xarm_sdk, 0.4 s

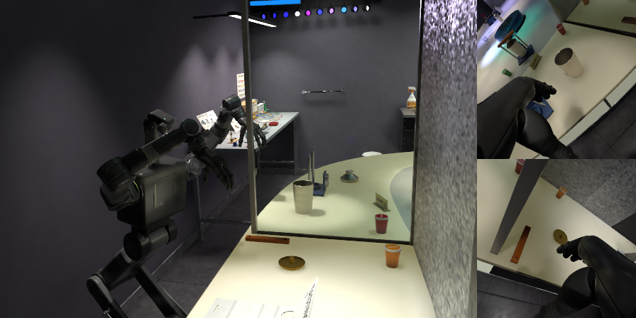R 451 -99 226, 0 0 -100, 100 9 0, 96, tips 15 -12 123, 21 106 124, 4 106 125, -13 107 122, -28 104 102. L 303 367 266, 0 0 -100, -100 0 0, 96, tips 15 12 123, 21 -106 124, 4 -106 125, -13 -107 122, -28 -104 102. Base. Camera 1343 -1269 663, -55 80 -23, 83 55 -5
right.set_servo_cartesian([451.3, -99.1, 226.1, -179.9, -0.1, 95.0])
right.set_gripper_position(850)
right.move_thumb(14.9, -12.1, 123.1)
right.move_index(21.1, 105.6, 124.2)
right.move_middle(4.0, 106.3, 125.3)
right.move_ring(-12.5, 106.7, 121.6)
right.move_little(-28.1, 104.4, 102.2)
left.set_servo_cartesian([303.4, 366.9, 266.0, -180.0, -0.2, -90.0])
left.set_gripper_position(850)
left.move_thumb(15.0, 12.0, 123.1)
left.move_index(21.1, -105.6, 124.2)
left.move_middle(4.0, -106.2, 125.3)
left.move_ring(-12.6, -106.9, 121.5)
left.move_little(-28.1, -104.4, 102.2)
base.move(0.0, 0.0, 0.0)

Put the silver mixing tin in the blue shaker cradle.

right.set_servo_cartesian([540.0, -112.6, 194.1, -180.2, -0.1, 102.7])
right.move_thumb(14.9, -12.0, 123.1)
left.set_servo_cartesian([304.6, 367.1, 265.8, -180.0, -0.1, -90.0])
